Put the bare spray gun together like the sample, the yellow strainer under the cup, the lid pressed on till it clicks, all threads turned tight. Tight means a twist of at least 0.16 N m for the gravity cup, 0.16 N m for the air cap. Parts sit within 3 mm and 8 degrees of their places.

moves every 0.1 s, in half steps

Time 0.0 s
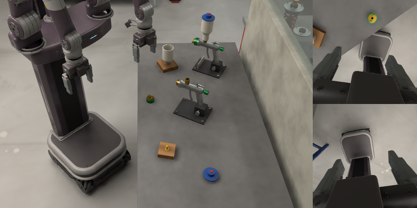C545 R421736511500600500430500429094e396615528 L488735564500600501429500429094e461617588

R498498502 L498498502
B502498500
B507494501
B515488503
B523481505
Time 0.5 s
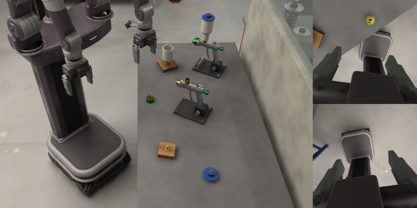C545 R421735507500600499430500429094e396615525 L488735560500600500430500429094e462617585

B529475506
B535471506
B541467507
B546462508
B549459509
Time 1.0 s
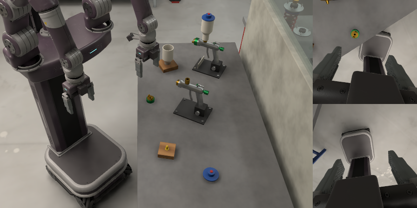C545 R427736480500600499432500427094e401615499 L492735535499600501432500427094e464617561

B552457510
B554456510
B554456510
B554456510
B552457510
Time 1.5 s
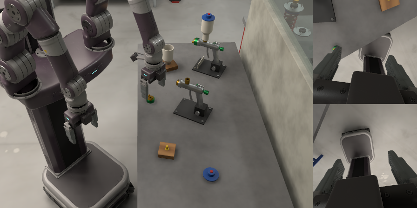C545 R435736443500600500435500424094e408615463 L499735501499600501435500424094e470617527

B548460509
B544463508
B540467507
B535471507
B529476506
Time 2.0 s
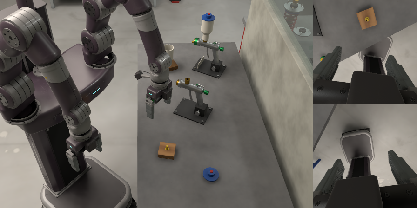C545 R442736418500600500437500423094e415615434 L504735478499600501437500423094e475617500

B522481504
B515488502
B507494501
hold
hold
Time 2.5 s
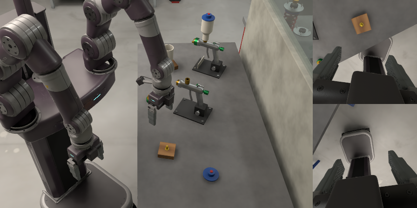C545 R444736410500600500437500422094e417615425 L505735470499600501437500422094e476617492

hold
hold
hold
hold
hold
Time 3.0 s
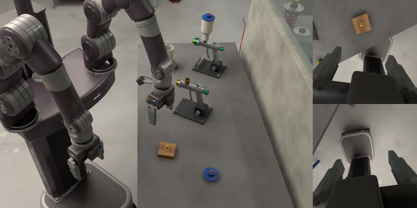C545 R444736410500600500437500422094e418615425 L506735470499600501437500422094e476617492

hold
L500508502498496500460
L504520500498492498460
L506540501498486498460
L508558501500480500500
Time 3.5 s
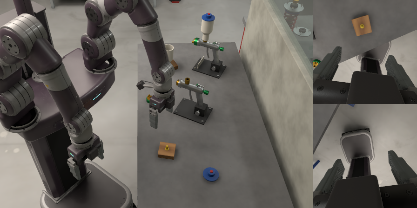C545 R444736410500600500437500422094e418615425 L506740470500600500442500419094e479620490

L514580501500472500500
L516594501500468498460
L518598502498466498480
L516592501498468498500
L512576503498472498500
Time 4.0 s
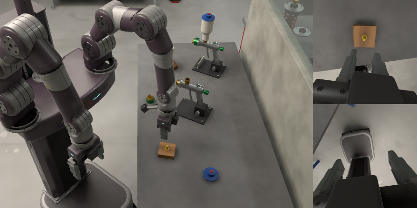C545 R444736410500600500437500422094e417615425 L511767470500600500469500405034e494639481

L506560503500478500500
L504540500500486500500
L500522500498492498500
L498510500498496498500
L498502502
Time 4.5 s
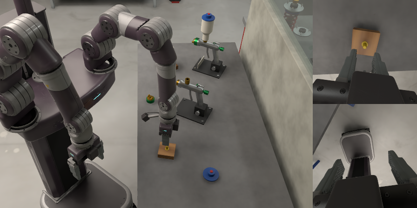C545 R444736410500600500437500422094e417615425 L512775470500600500479500402034e498648479

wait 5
L498496500
hold
hold
hold
L498506502
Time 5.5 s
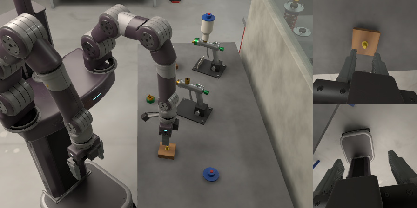C545 R444736410500600500437500422094e418615425 L512774470500600500479500402034e498648479

L500516502
L502530500
L504540500
L502542500
L500536500
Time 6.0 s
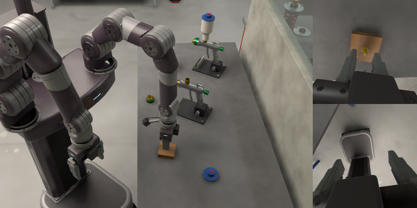C545 R444736410500600500437500422094e417615425 L512783471500600500479500402034e501656478

L498526502
L500516502
L498508502
L498502500
hold
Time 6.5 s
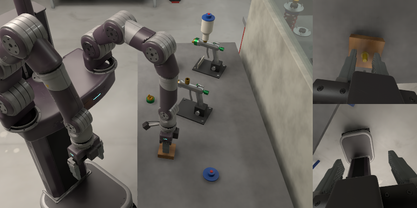C545 R444736410500600500437500422094e417615425 L512788471500600500479500402034e502660477

hold
L498498502500500500472
hold
L500498500
L500498500
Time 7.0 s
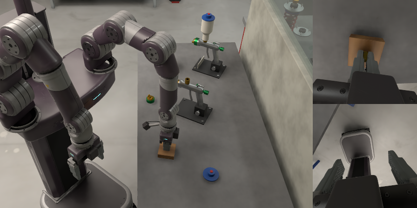C545 R444736410500600500437500422094e417615425 L512788471500600500479500402009e502660477

L498496500
L498490502
L498480502
L498468500
L498460502
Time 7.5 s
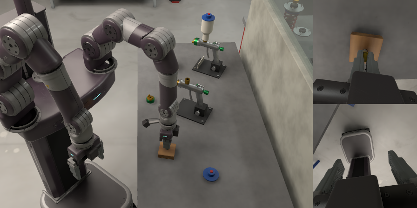C545 R444736410500600500437500422094e417615425 L512783471500600500479500402009e501656478

L500454504500496500500
L501448510502490500500
L506438525502482500500
L512430539500474500500
L517428554500468500500
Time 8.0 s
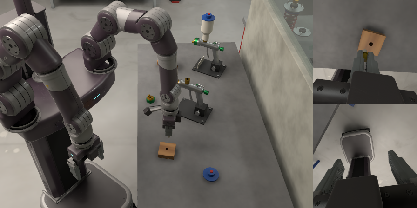C545 R444736410500600500437500422094e418615425 L514767477500600500494500400009e498643484

L520428564500464500500
L520434566500464500500
L520440562500464502500
L521442560502462502500
L519444560502462500500
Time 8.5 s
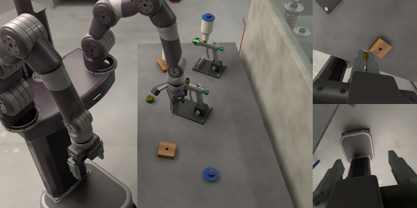C545 R444736410500600500437500422094e418615425 L520750493500600500528500404009e494628500

L519446560502462500500
L519446560502464500500
L521448560500464500500
L521448560500462500500
L520450564502462500500
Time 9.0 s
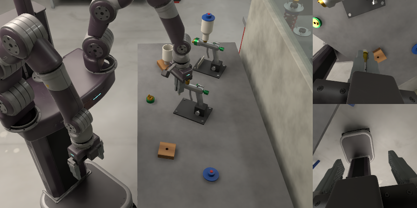C545 R444736410500600500437500422094e418615425 L525736509500600499559499419009e488620511

L522452568502464500500
L527456575500464500500
L529464579500464500500
L528482583502466500500
L529502579502470500500
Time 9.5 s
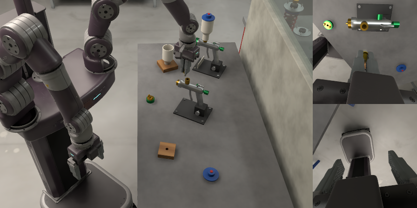C545 R444736410500600500437500422094e418615425 L532728530500600500581500442009e485617521

L524520565502476500500
L516530544502482500500
L508528523502490500500
L501518508500494498500
L498508502
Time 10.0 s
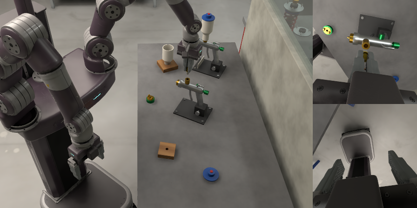C545 R444736410500600500437500422094e418615425 L535734538500600500588500452009e491622527

hold
hold
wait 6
L496498498
hold
hold
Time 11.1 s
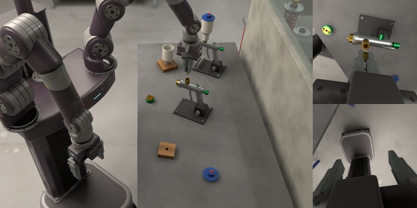C545 R444736410500600500437500422094e418615425 L535735538500600500588500452009e492622527

hold
L498504500
L500514500
L500522498
L500526498
L500526500
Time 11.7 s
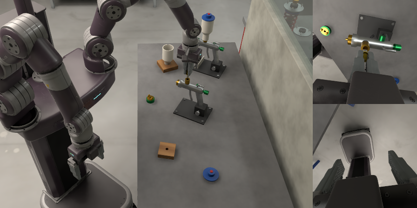C545 R444736410500600500437500422094e418615425 L536739538500600500588500452009e494625528

L500524500
L498520500
L498518500
L498514500
L496510500
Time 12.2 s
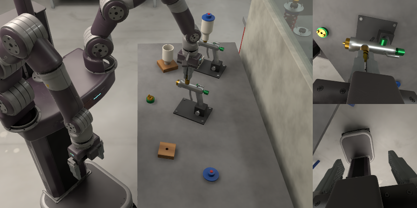C545 R444736410500600500437500422094e418615425 L536745538500600500588500452009e498629528

L496504500
L498500500
hold
hold
L498500500500500500517
hold
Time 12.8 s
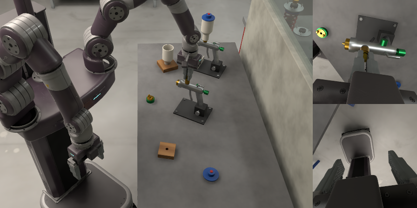C545 R444736410500600500437500422094e418615425 L536746538500600500588500452016e498629528

hold
hold
L498492500
L496484500
L496470502500498500500
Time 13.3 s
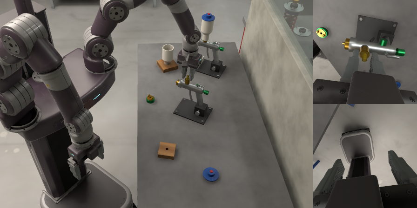C545 R444736410500600500437500422094e418615425 L536745538500600500588500452026e497629528

L495454508500496500500
L490448523500490500500
L484448547500484500500
L479458572500478500500
L476474590500472502500
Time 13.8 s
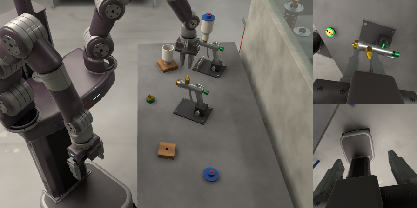C545 R444736410500600500437500422094e418615425 L533733547501600500593499462026e490622532

L475490600500468502500
L474504602502466500500
L475512600502464500500
L475518598502462500500
L475520598502462500540
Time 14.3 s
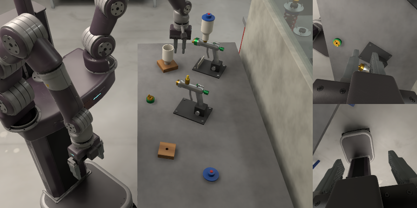C545 R444736411500600500437500422094e418615425 L527734573500600499600500493026e487625546

L475522598502462500540
L477524596502464500540
L479526596502464500516
L479530598502464500500
L477536598502466500500
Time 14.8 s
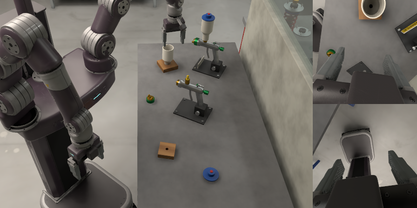C545 R444736411500600500437500422094e418615425 L520741599500600499596500527082e486635562

L479542592502468500500
L480546581502472500500
L486548563502478498500
L490548543502484498500
L494540526502488500500
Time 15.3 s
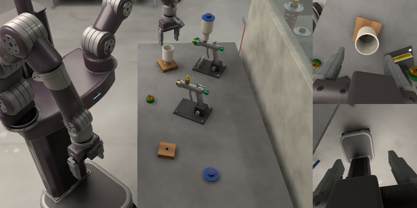C545 R444736411500600500437500422094e418615425 L516754618500600499587500549082e485650574

L497526510
L500514502502498500500
hold
hold
hold
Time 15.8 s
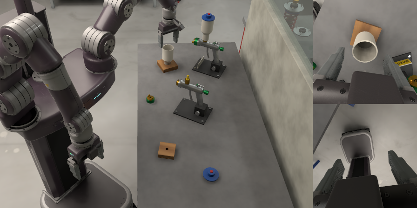C545 R444736411500600500437500422094e418615425 L516758620500600500586500551082e486654576

hold
hold
L500500498
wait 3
L498504498
L498514498
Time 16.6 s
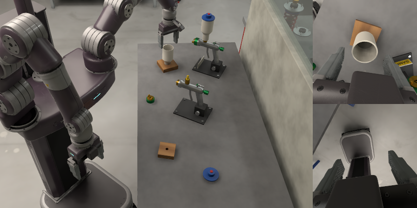C545 R444736411500600500437500422094e418615425 L516759620500600500586501551082e486654576

L498530498
L500540498
L500546498
L500544498
L500538500
